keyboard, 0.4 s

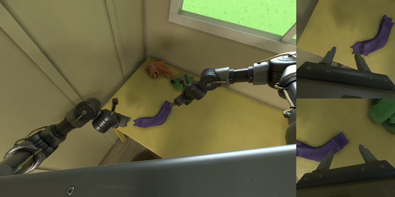R 180 675 412, -23 93 28, 78 0 63, 80. L -137 659 296, 18 87 47, 93 0 -36, 59. Base. Head -6 57. Camera 1565, 0 84 54, 100 0 0

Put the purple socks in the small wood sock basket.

R> a39 f6 s33 k1 e2 x3
